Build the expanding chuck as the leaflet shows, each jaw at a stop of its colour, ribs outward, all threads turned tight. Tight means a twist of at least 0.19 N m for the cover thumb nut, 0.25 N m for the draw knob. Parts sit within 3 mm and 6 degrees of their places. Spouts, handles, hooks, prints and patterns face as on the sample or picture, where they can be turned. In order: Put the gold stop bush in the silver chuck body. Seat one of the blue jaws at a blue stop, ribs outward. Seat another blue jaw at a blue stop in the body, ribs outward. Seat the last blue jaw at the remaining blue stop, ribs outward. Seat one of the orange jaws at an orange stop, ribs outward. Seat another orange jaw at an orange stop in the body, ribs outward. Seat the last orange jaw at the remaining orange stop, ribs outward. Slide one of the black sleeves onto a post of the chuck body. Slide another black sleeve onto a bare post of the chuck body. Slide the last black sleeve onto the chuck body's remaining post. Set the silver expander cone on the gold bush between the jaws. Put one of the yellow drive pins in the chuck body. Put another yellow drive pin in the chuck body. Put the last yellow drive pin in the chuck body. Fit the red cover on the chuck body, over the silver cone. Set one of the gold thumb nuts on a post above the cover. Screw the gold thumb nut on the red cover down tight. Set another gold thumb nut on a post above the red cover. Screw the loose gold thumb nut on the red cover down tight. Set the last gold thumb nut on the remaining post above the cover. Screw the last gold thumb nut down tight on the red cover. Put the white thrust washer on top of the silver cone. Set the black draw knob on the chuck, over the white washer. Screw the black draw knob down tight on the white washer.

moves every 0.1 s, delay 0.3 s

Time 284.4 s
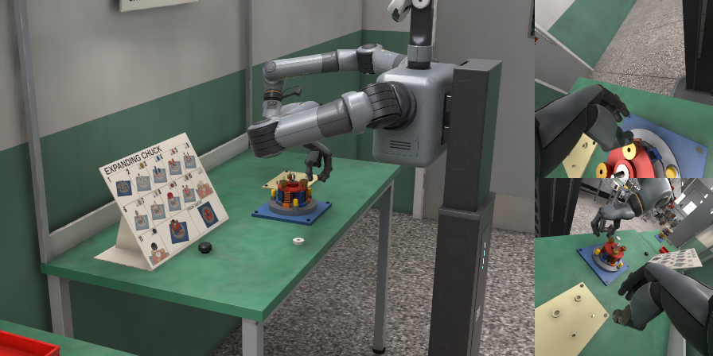C518 R507660861500600500487500401028t517525623i526569625m506570624r487540566e587590861 L539673795488599494416486448025t517470622i526429625m506429625r487460566e501618701

L487501515t496510501
L495502520t494507501
L506502519
L516500514t497499500
L520499504t499496500e500499507
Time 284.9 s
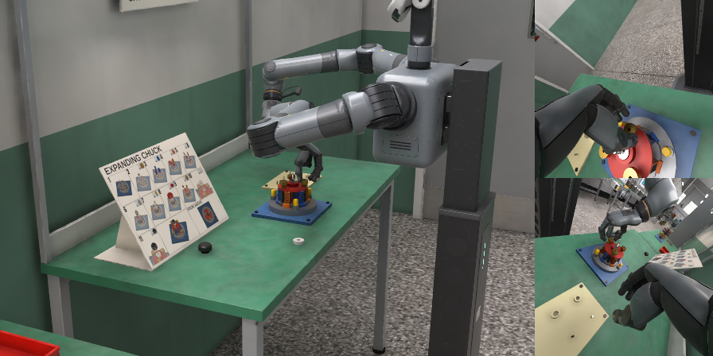C518 R507660860500600500488500401028t517525623i526569625m506570624r487540566e587590861 L532674798488599493416486448037t518483624i526429625m506429625r487460566e501618703

L520499490t501494500
L512500481t503494500
L501501477t507496500
L489501480t505499500
L481501487t503503501
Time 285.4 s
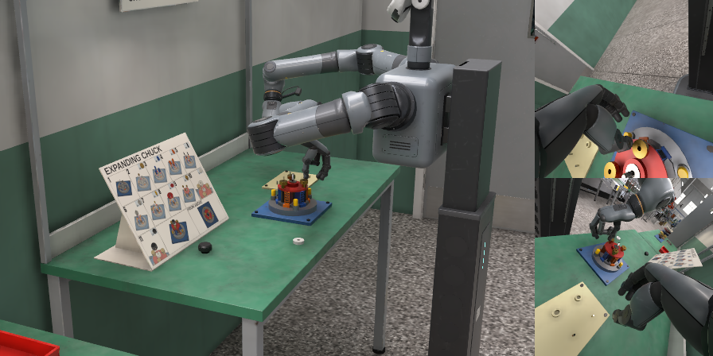C518 R507660861500600500487500401028t517525623i526569625m506570624r487540566e587591861 L540674799487599494415486449031t513477623i526429625m506429625r487460566e501618705

L479501498t501506501
L481500509
L488500516t498504500
L498500520
L509500518t498500500
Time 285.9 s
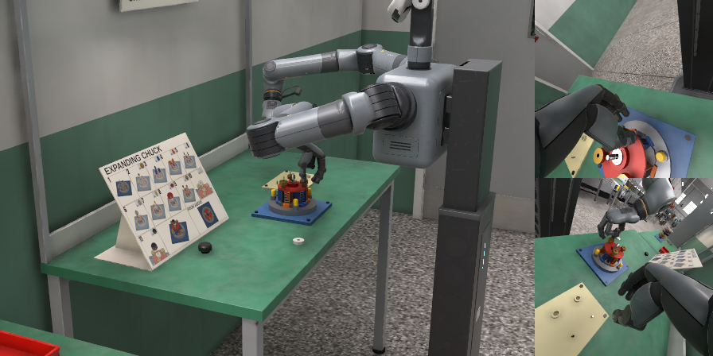C518 R507660860500600500488500401028t517525623i526569625m506570624r487540566e587591861 L533674794488599494416486448032t520478624i526429625m506429625r487460566e500617699

L517500513t498497500
L521500503
L521500490t501494499
L513500481t503496499
L501501477t506497500
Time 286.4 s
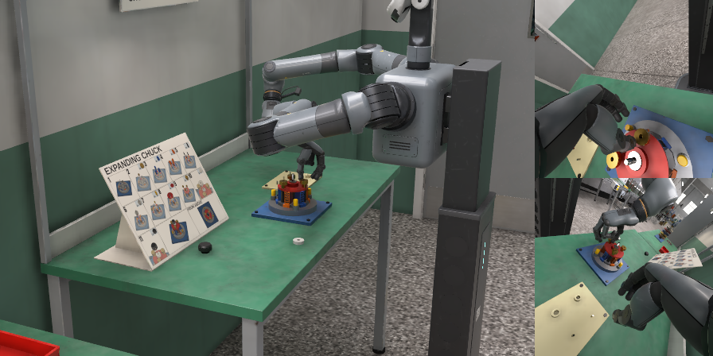C518 R507660861500600500487500401028t517525623i526569625m506570624r487540566e587590861 L537674802487599494416486448035t514481624i526429625m506429625r487460566e501618707

L489500481t503500500
L482501488t501503501
L480501499t499505501
L483501509e499496506
L487500511e499495509
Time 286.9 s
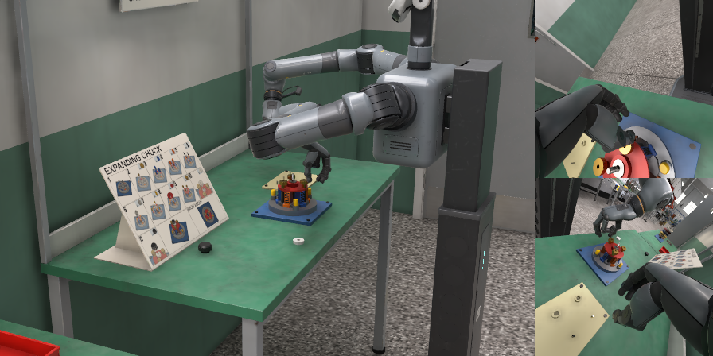C518 R507660860500600500487500401028t517525623i526569625m506570624r487540566e587591861 L536674793488599494416486448029t519474623i526429625m506429625r487460566e501618699

L492499506t498501500
L496500501t499500500
Lt499499500
L499500499t500499500
hold
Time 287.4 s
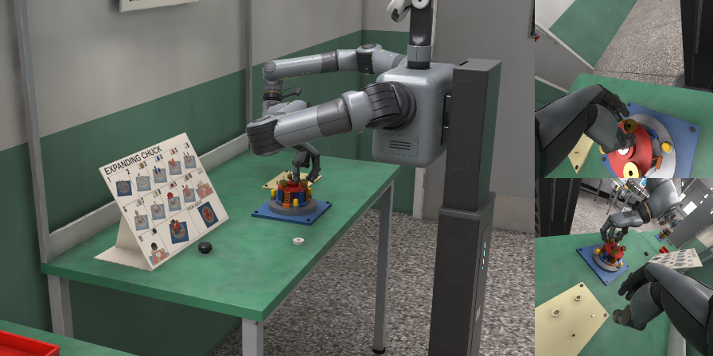C518 R507660861500600500487500401028t517525623i526569625m506570624r487540566e587590861 L530674796488599494416486448033t517479624i526429625m506429625r487460566e500616701

hold
hold
L502499500
L504499502
L506500509
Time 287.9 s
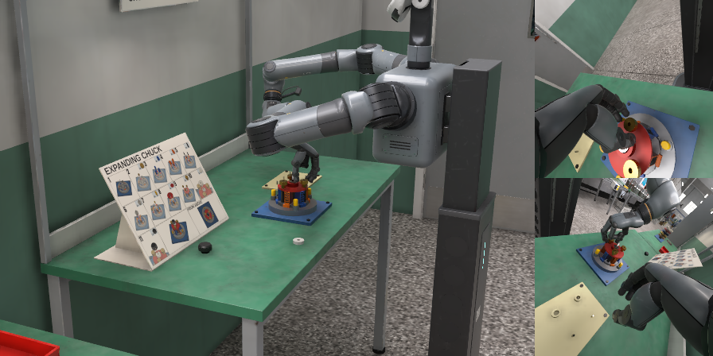C518 R507660861500600500487500401028t517525623i526569625m506570624r487540566e587590861 L530674796488599494416486448032t517478624i526429625m506429625r487460566e500616701

L508500516
L515500515
L520500510t500497500
L521500497
L518501485t502496500
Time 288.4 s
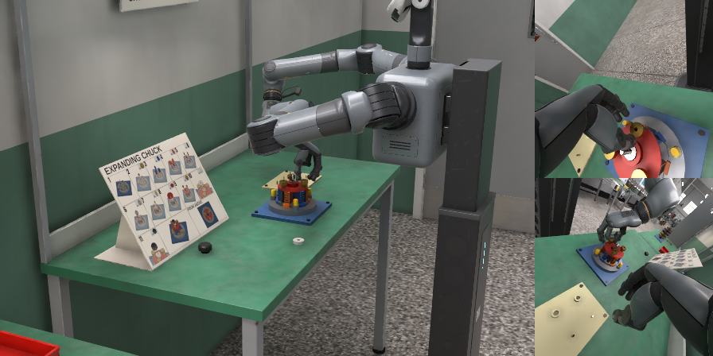C518 R507660860500600500487500401028t517525623i526569625m506570624r487540566e587590861 L534674801488599494416486448035t516481624i526429625m506429625r487460566e501617706

L507501478
L494500477t504499500
L485500485t501502500
L481501494t500505500
L481500504
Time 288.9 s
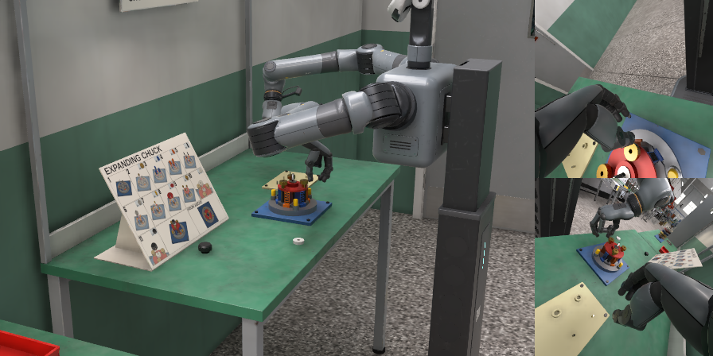C518 R507660860500600500487500401028t517525623i526569625m506570624r487540566e587590861 L539674795487599494416486448028t518473623i526429625m506429625r487460566e501618701

L485500512t498504500
L494500518t497502500
L504500520
L513500516
L519500509t500497500
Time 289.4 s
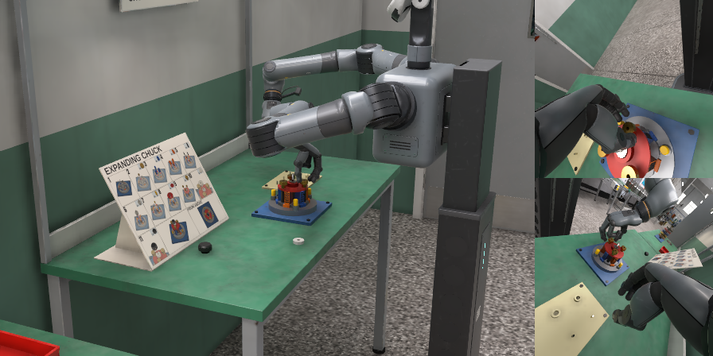C518 R507660860500600500487500401028t517525623i526569625m506570624r487540566e587590861 L531674797488599494416486448035t517480624i526429625m506429625r487460566e501617702

L520500496
L517500485t501497500e498498490
L506501479t503498500
L494500478t503499500
L485500485t502502501
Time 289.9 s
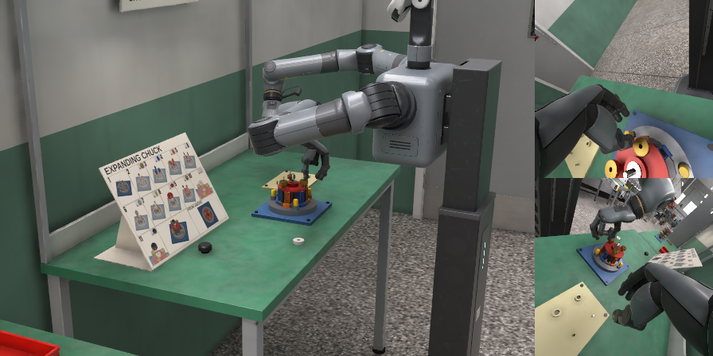C518 R507660861500600500487500401028t517525623i526569625m506570624r487540566e587590861 L540674799487599494416486448032t514477623i526429625m506429625r487460566e501618706

L480501493t501505501
L480501504t499505501
L483501511t498505501
L489500509t498503500
L493500503t498501500
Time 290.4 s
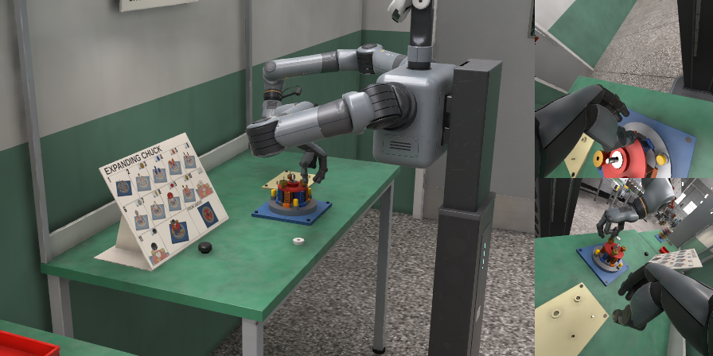C518 R507660860500600500487500401028t517525623i526569625m506570624r487540566e587590861 L533674793488599494416486448031t519477624i526429625m506429625r487460566e500616699

Lt499499500
Lt500498500
hold
hold
L500500501
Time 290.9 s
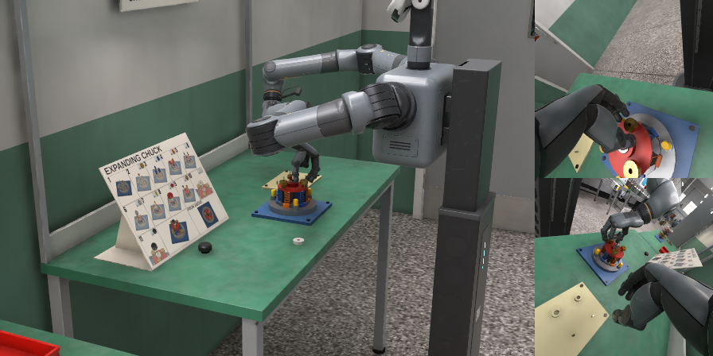C518 R507660860500600500487500401028t517525623i526569625m506570624r487540566e587590861 L530674796488599494416486448033t516479624i526429625m506429625r487460566e500616701

hold
L500500500500499500500
L500500499500495499500
L500500498501489499500
L500501498502482498500
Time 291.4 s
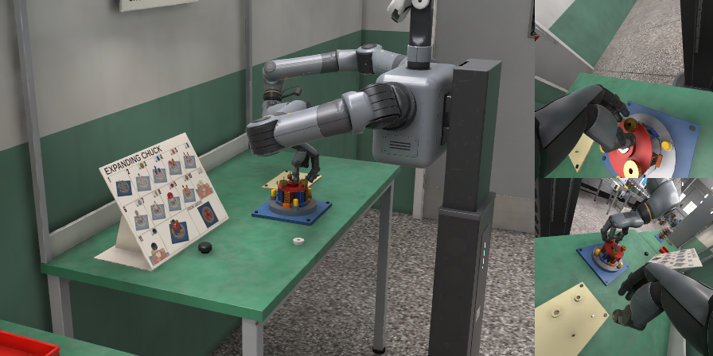C518 R507660861500600500487500401028t517525623i526569625m506570624r487540566e587590861 L530674796488599494416486448033t517478624i526429625m506429625r487460566e500616701

L500501497503476497500
L500501497504471497500
L500502496504468497500
L501502496504471497500
L502502497504475498500
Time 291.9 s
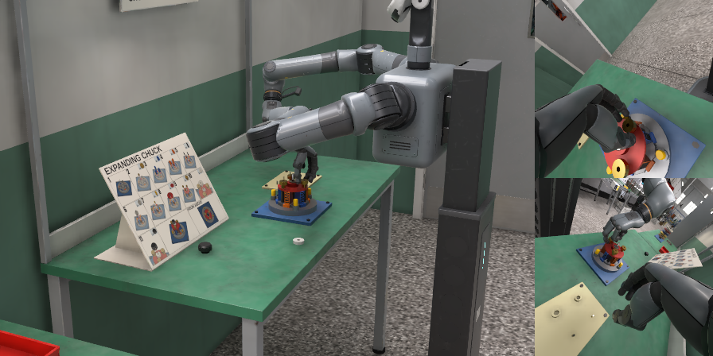C518 R507660861500600500487500401028t517525623i526569625m506570624r487540566e587591861 L530674795494600495440492420033t517478624i526429625m506429625r487460566e501619691

L501502498503481499500
L501501498502488500500t500495500i500504500m500503500
L500500499501494500500t500493500i499506500m500505500
Li499506500m500505500
Lt500494500i499506500m500506500
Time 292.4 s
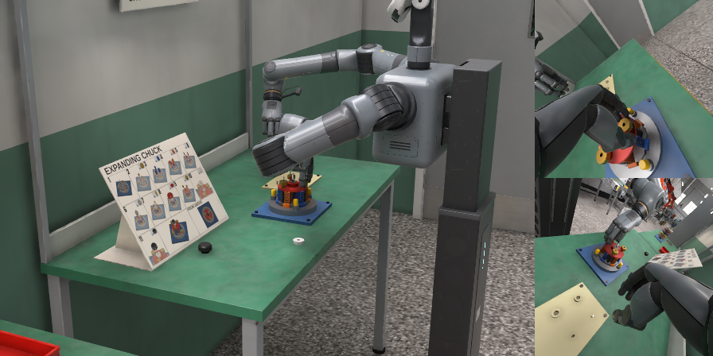C518 R507660860500600500487500401028t517525623i526569625m506570624r487540566e587591861 L530675794499600500478500403031t517477624i526430625m506430625r487460566e506625682

Lt500494500m500506500
Lt500498499i500502499m500501499
Lt501488496i499507498m500505497r500500499
Lt502477492i499512496m500510495r500500497
L500500500500503500500t503471488i499516494m500514494
L500500500500516500500r500500497
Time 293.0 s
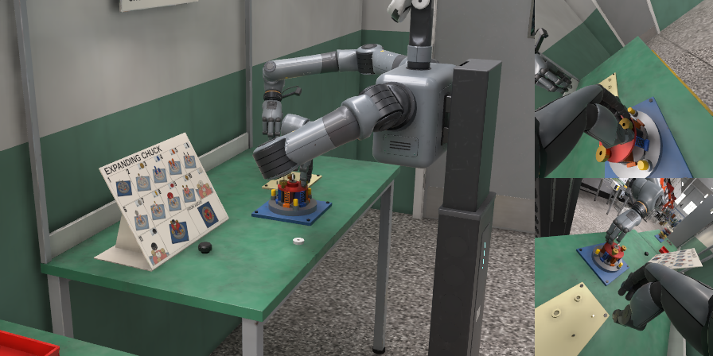C518 R507660861500600500487500401028t517525623i526569625m506570624r487540566e587591861 L530675794499600500479500402019t517471624i525436625m506435625r487460566e506626681

L499499500500531500500t504472489i499515495r500500497
L499499501500539500500r500500497
L499499501500540500500r500500497
L500499501500540500500
L500499501500538500500r500499497
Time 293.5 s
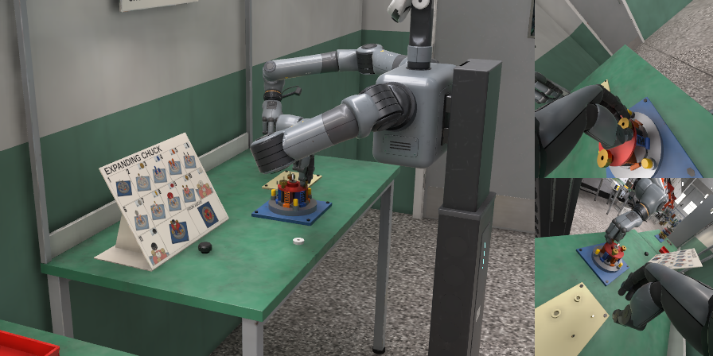C518 R507660860500600500487500401028t517525623i526569625m506570624r487540566e587590861 L530675793499600500450499413016t517469623i525437625m506436624r487460562e502619686

L500498501500524499500
hold
L501499500500501500500t502472489r500499499
hold
hold
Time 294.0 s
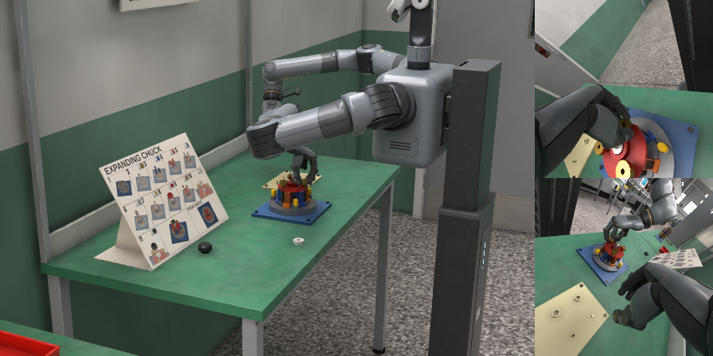C518 R507660861500600500487500401028t517525623i526569625m506570624r487540566e587590861 L530675793500600500410500456016t518469623i525437625m506437624r487459558e500617697

hold
Lt501485496i499508498m500507498
Lt500499500i500501500m500501500
Lt500501500i500499500m500499500
Lt500501500i500498500m500498500
Lt500501499m500498499
Lt500501500i500497500m500497500
Lt500504500i500496500m500496500r500501504
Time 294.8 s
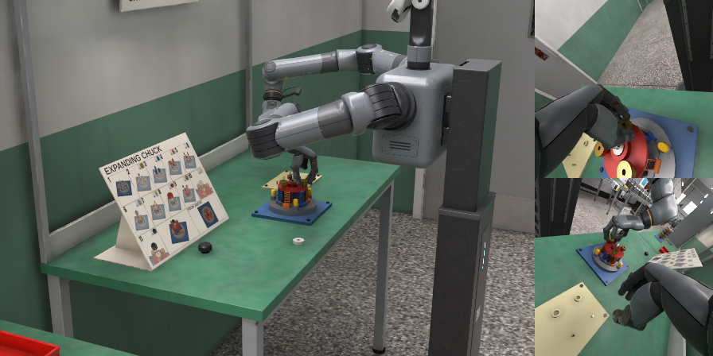C518 R507660861500600500487500401028t517525623i526569625m506570624r487540566e587590861 L530675793499600500410500456021t517472624i525435625m506435624r487458557e500617697

Lt500504500r500501505
Lt500502500r500501505
Lr500501506
L500500500500497500500
L500500500500491500500
L500500500500484500500
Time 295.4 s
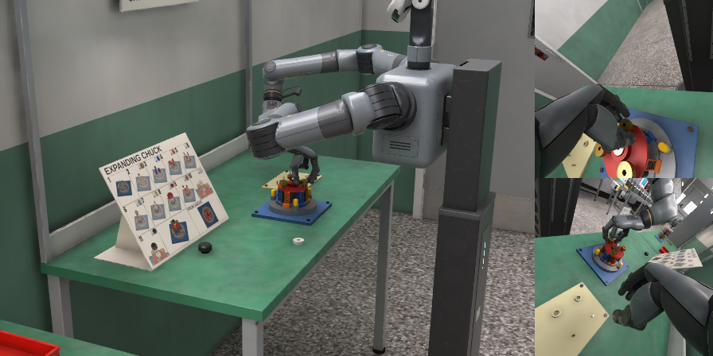C518 R507660861500600500487500401028t517525623i526569625m506570624r487540566e587591861 L530675794499600500410500456029t517476624i526431625m506431625r487460563e500617697

L500500499500476500500r500500501
L500500499500470500500
L500500498500466500500
L500500499500466500500
L501500500501469500500
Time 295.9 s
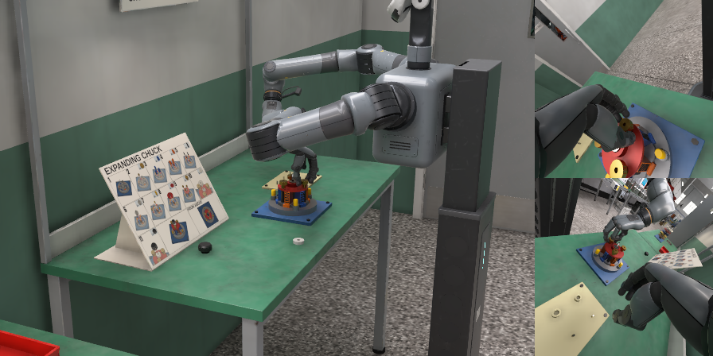C518 R507660861500600500487500401028t517525623i526569625m506570624r487540566e587591861 L530675794499600500431499427029t517476624i526431625m506431625r487460567e501617689

L501500500501475500500
L501500500500482500500
L500500500500490500500t500494500i499507500m500505500
L500500500500496500500
Li499507500m500505500
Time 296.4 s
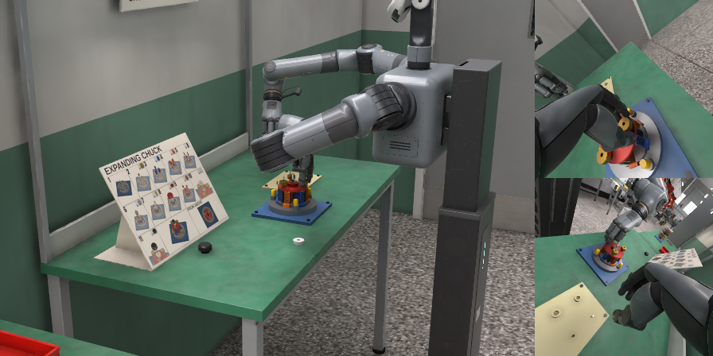C518 R507660860500600500487500401028t517525623i526569625m506570624r487540566e587591861 L530675793499600501476500403029t517476624i526431625m506431625r487460567e504622681

Lt500495500i500502499m500500499
Lt500494498i500506498m500503499
Lt501483494i499511496m500508497r500500498
Lt503475490i499516495m500513495r500500497
Lt503473489i499518494m500513494
L500499500500509501500m500513495r500500497
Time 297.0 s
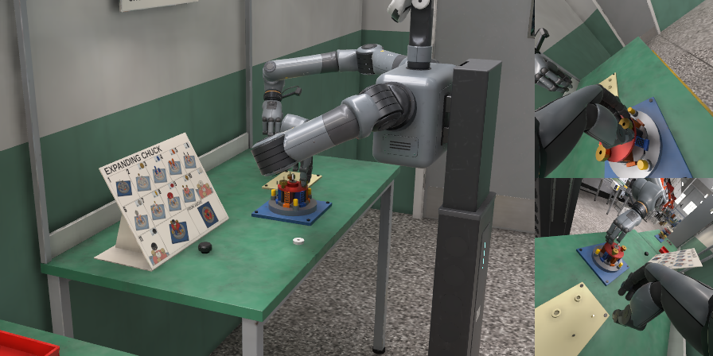C518 R507660861500600500487500401028t517525623i526569625m506570624r487540566e587591861 L530675794499600501480500402018t517469623i525435625m506435624r487460566e505623681

L500499500500524501500t502481494i499514496m500509497r500500497
L500499500501526500500t502482494i499513496r500500497
L500499500501515499500t503479492i499514495m500510496r500500497
Lt503477492i499515495r500500497
L500499500m500510496
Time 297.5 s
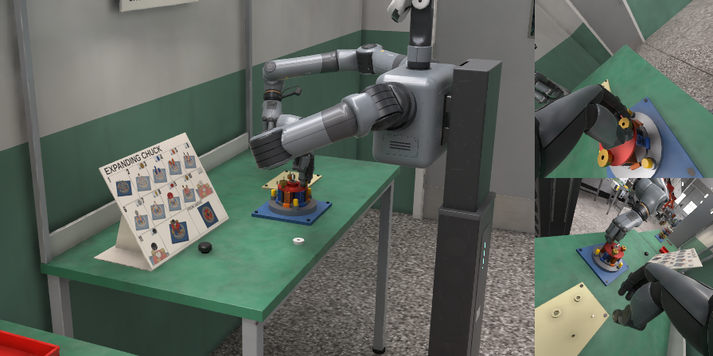C518 R507660861500600500487500401028t517525623i526569625m506570624r487540566e587590861 L530675793499600501455500411017t517469623i525436625m506436624r487460561e502618684

Lr500499498
hold
hold
Lr500499499
hold
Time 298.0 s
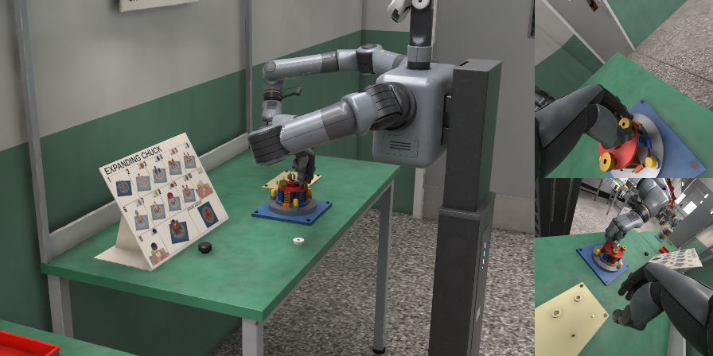C518 R507660861500600500487500401028t517525623i526569625m506570624r487540566e587590861 L530675793499600501452501412016t517469623i525436625m506436624r487459558e502617684

hold
Lr500499499
hold
hold
hold
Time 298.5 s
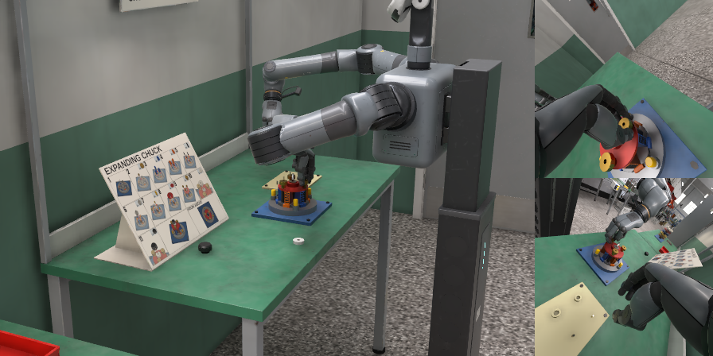C518 R507660861500600500487500401028t517525623i526569625m506570624r487540566e587590861 L530675793499600501452501412016t517469623i525436625m506436624r487458557e502617684

hold
L500499500500512501500
L500499500500525501500
L499499501499530500500t504476491m500511495
L499499501499530500500t504473489i499517494m500512495
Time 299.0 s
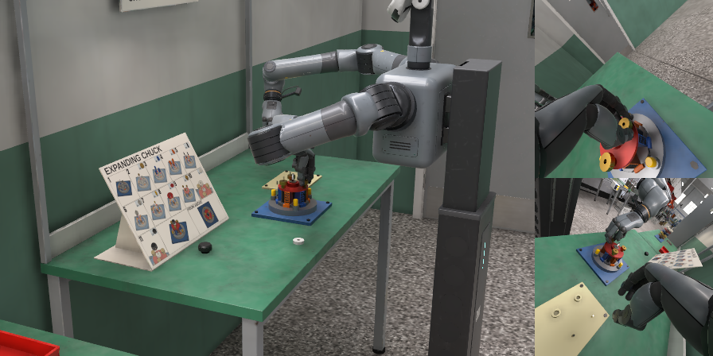C518 R507660860500600500487500401028t517525623i526569625m506570624r487540566e587590861 L530675793499600501446500416016t517469623i525436625m506436624r486457556e502617685

L500499501500530500500
L500499500500528500500
L500499500500518500500
hold
hold
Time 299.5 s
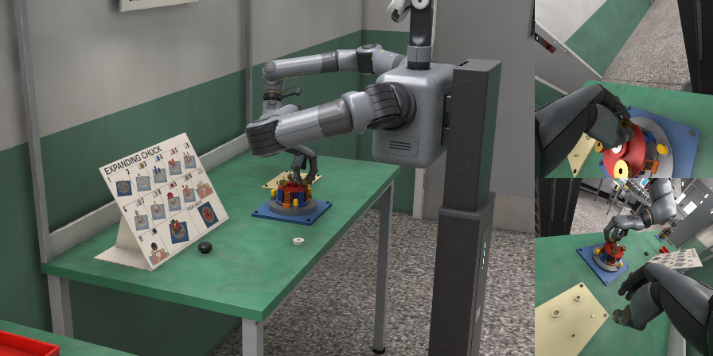C518 R507660860500600500487500401028t517525623i526569625m506570624r487540566e587590861 L530675793499600501410500457016t518469623i525437625m506437624r486457556e500616697

L501499500
L501499500500500500500
hold
hold
Lt500486496i499509498m500506498
Lt500499500i500501500m500501500
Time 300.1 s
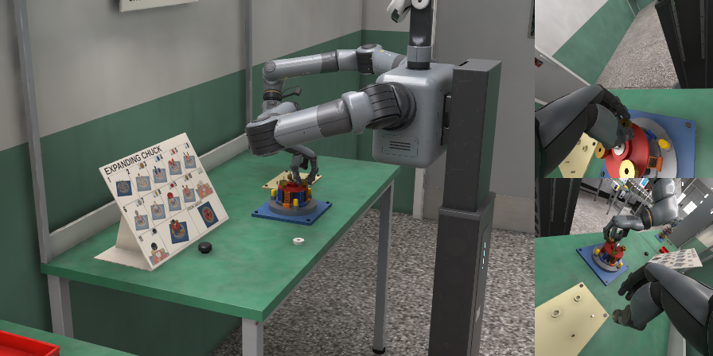C518 R507660861500600500487500401028t517525623i526569625m506570624r487540566e587590861 L530675793499600501407500462016t518469623i525437625m506437624r486457556e500616699

Lt500501500i500499500m500499500
Lt500501500i500498500m500498500
Lt500501499m500498499
Lt500501500i500497500m500497500
Lt499504499i500496499m500496500r500501504
Lt499504500m500497501r500501505
Lt499502500r500501505
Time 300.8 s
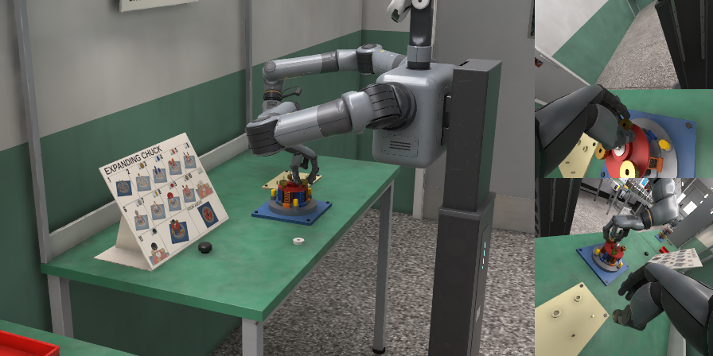C518 R507660860500600500487500401028t517525623i526569625m506570624r487540566e587591861 L530675793499600501407500462022t518472624i525434625m506434624r486457556e500616699

Lr500501506
L500500500500497500500r500501505
L500500500500491500500r500501504
L500500500500482500500i500501500
L500500499500474500500r500500501
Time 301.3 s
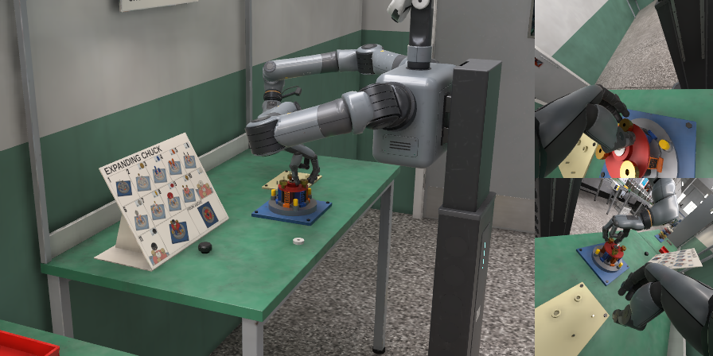C518 R507660861500600500487500401028t517525623i526569625m506570624r487540566e587591861 L530675794499600501408500461029t517475624i526430624m506431625r487459564e500616698

L500500499500468500500
L501500499500464500500
L501500499500464500500
L501500499500467499500
L501500500501473499500
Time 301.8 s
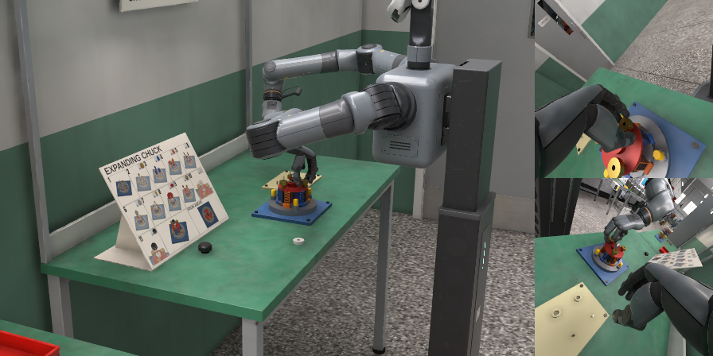C518 R507660860500600500487500401028t517525623i526569625m506570624r487540566e587591861 L530675794499600500439499421028t517475624i526431624m506431625r487460566e501615688

L501500500500480500500
L500500500500488501500t500495500i500504500m500506500
hold
L500500500500499500500i500504500m500506500
Lt500496500i500499500m500500499
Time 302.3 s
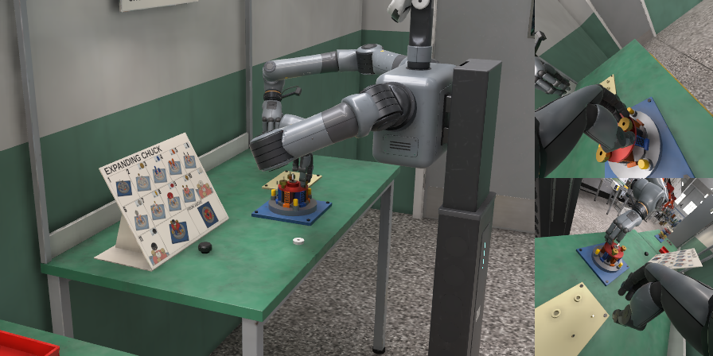C518 R507660860500600500487500401028t517525623i526569625m506570624r487540566e587591861 L530675793499600501479500402026t517474624i525432624m506432625r487460566e504621682

Lt500497499i500502499m500504498
Lt501486496i499507498m500509496r500500498
Lt502477492i499513497m500514495r500500497
L500500500t502477492i499512497
L500500500500509500500t502483494i499509497m500510496r500500497
L499500499500524500500r500500497
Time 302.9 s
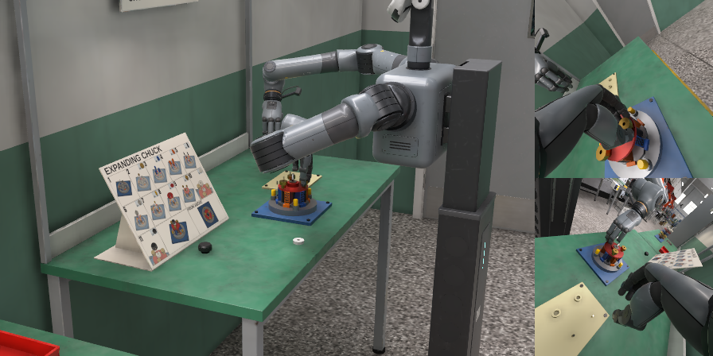C518 R507660861500600500487500401028t517525623i526569625m506570624r487540566e587591861 L530675794499600501480500402017t517469623i525436624m506436625r487460565e504622682

L500499500500526500500
L500499500500515500500t502482494m500511496r500500497
Lt501483494m500509496
Lr500499497
Lt500481494m500510496
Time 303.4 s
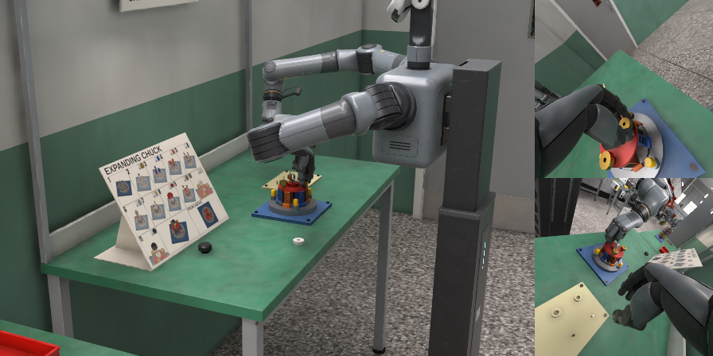C518 R507660861500600500487500401028t517525623i526569625m506570624r487540566e587590861 L530675794499600500452500412017t518469623i525436624m506437624r487460561e501615685

Lt501479493i499511497m500511496r500499498
Lt501476491i499512496m500512495r500499499
Lt502475490i499513496m500513494r500499499
Lr500499499
Lt501487496i499507498m500507497
Lt500501500i500500501m500500501r500501500
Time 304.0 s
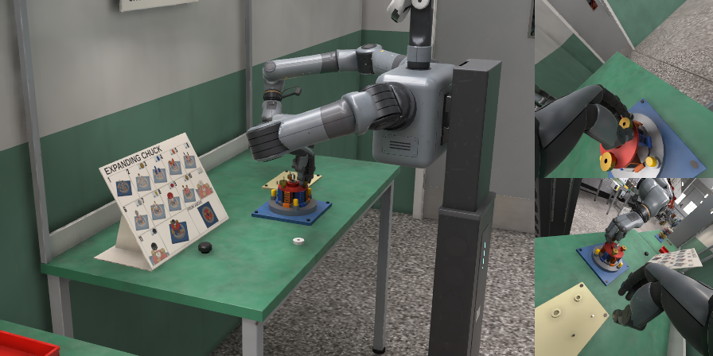C518 R507660861500600500487500401028t517525623i526569625m506570624r487540566e587590861 L530675794499600500452500412016t518469623i525436624m506437624r486458556e501615685

Lt500501500i500499500m500499500r500501501
Lt500501500i500498500m500498500
Lt500501500i500498499m500498499
Lt500502500i500497500m500498500
Lt500506500i500495500m500494500r500501503
Lt499505500i500497500r500501505
Lt499504500r500501506
Lr500500506
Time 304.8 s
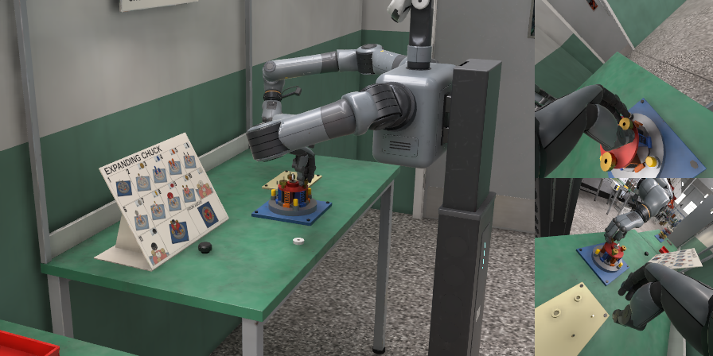C518 R507660860500600500487500401028t517525623i526569625m506570624r487540566e587590861 L530675793499600500452500412026t518473623i526431624m506432625r487459558e501615685

L500500501500502500500m500500499
L500500501499507501500r500500503
L500499502497514502500m500501500e495490516
L501498504495520504500
L501498505495523505500
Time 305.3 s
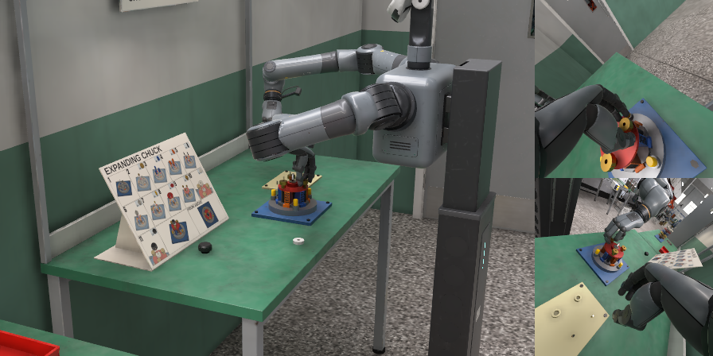C518 R507660860500600500487500401028t517525623i526569625m506570624r487540566e587591861 L530675794499600500448499415032t517477623i526429624m506429624r487460566e501615686

L501498505496523505500
L501498504497519504500
L501498502498514503500
L502499501498509502500
L503499501
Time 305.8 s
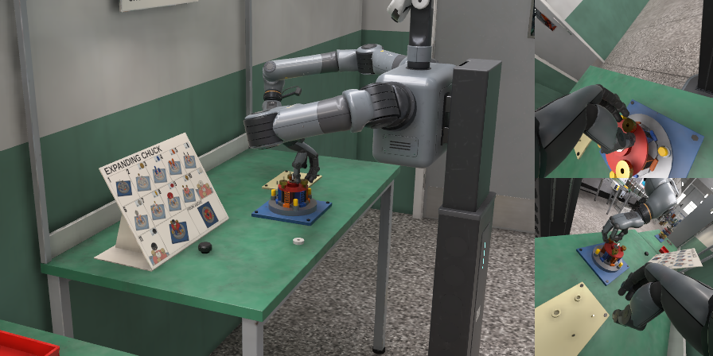C518 R507660861500600500487500401028t517525623i526569625m506570624r487540566e587590861 L530674796489599494420488441031t517477623i526429624m506429625r487460567e499611699

L506500505
L506500512
L510500515
L517501514
L521501505t501496500e501501507
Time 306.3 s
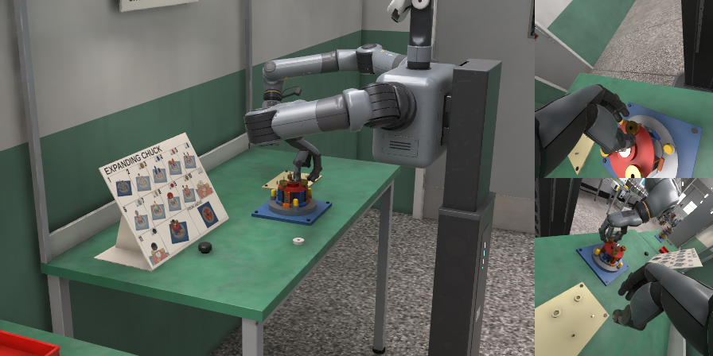C518 R507660860500600500487500401028t517525623i526569625m506570624r487540566e587590861 L532674798487599493416485448034t516480623i526429624m506429625r487460567e499610704

L520501491e499498495
L512500481t502497500
L499500478t502499500
L489500482t500501500
L483500490
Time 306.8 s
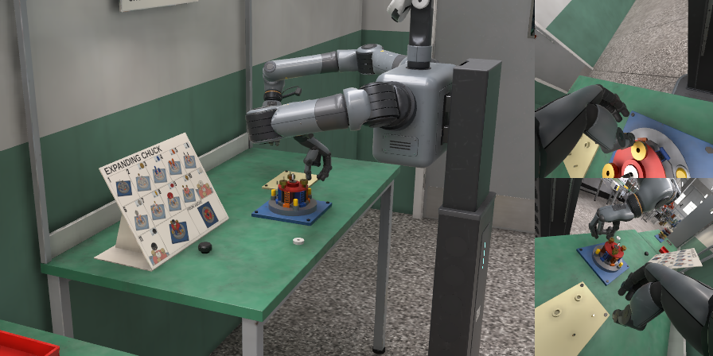C518 R507660861500600500487500401028t517525623i526569625m506570624r487540566e587590861 L540674798486599493416485448031t517476623i526429624m506429625r487460567e499610706

L482500499t499504501
L483500509
L487501511
L491501506t498500500
L495500501
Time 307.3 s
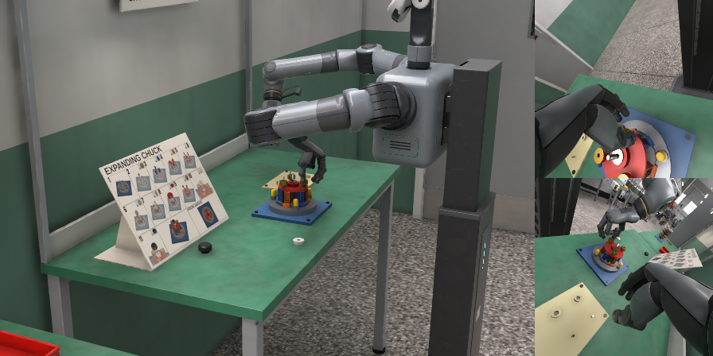C518 R507660860500600500487500401028t517525623i526569625m506570624r487540566e587590861 L533674794487599493416485448033t518478624i526429624m506429625r487460567e499610701

hold
Lt500499500
hold
hold
L499500500501495499500
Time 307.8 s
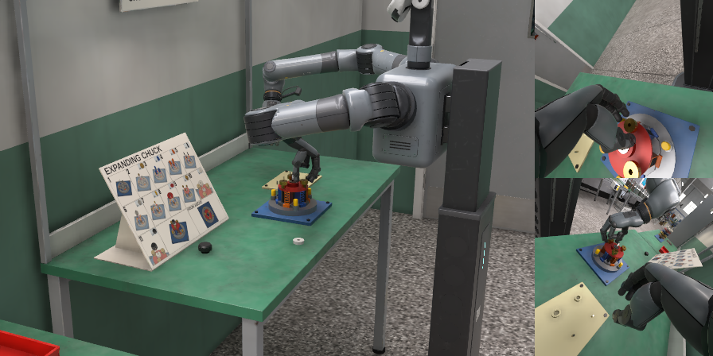C518 R507660860500600500487500401028t517525623i526569625m506570624r487540566e587590861 L530674796487599493416485448033t516478624i526429624m506429625r487460567e499610702

L499500499501488498500
L500501497502482497500
L500501496503476497500
L500501496504471497500
L501501496505469497500
L501502495505471497500
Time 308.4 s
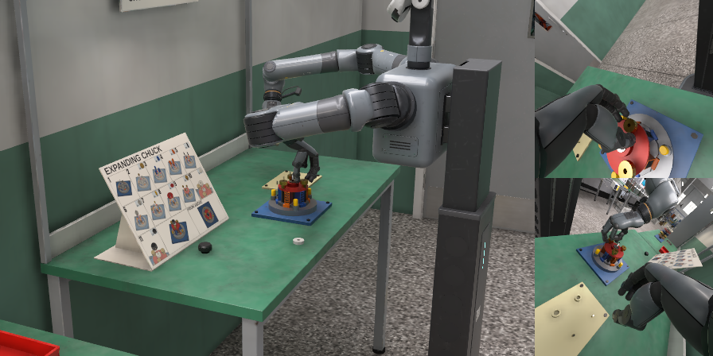C518 R507660861500600500487500401028t517525623i526569625m506570624r487540566e587590861 L530674795491599493428489432032t516478624i526429624m506429625r487460567e499611695

L501501496504475498500
L501501498503481499500
L500501499502487499500t501495500i500501501m500503500
Lt501493500i500503501m500505500
L500500500500498500500i500504500m500505500
